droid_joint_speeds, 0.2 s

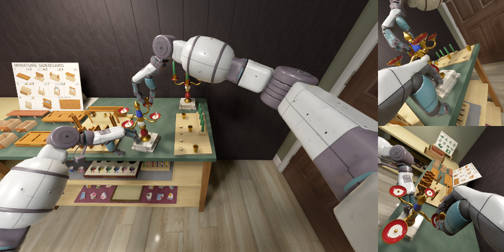R joints 113 38 -75 83 92 -65 -13, 856 -101 227, -1 0 -100, 57 82 -1, 13, tips 21 42 153, 34 75 154, 9 76 154. L joints 65 28 -31 94 79 -65 -41, 770 40 43, 13 -34 -93, -30 88 -36, 61, tips 22 -17 153, 30 -99 155, 6 -99 154. Torso joints 417. Base. Head -24 40. Camera 217 -35 560, 71 -32 -63, -41 -91 0

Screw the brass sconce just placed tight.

[0.11, 0.08, -0.19, 0.46, -1.06, 0.00, 2.04, 1.00, 0.000, 0.000, 0.000, 0.000, 0.000, 0.000, 0.000, 0.000, 0.000, 0.00, 0.00, 0.00, 0.00, 0.00, 0.00, 0.00, 0.61, 0.000, 0.000, 0.000, 0.000, 0.000, 0.000, 0.000, 0.000, 0.000, -0.001, 0.000, 0.000, 0.00, 0.00, 0.00]
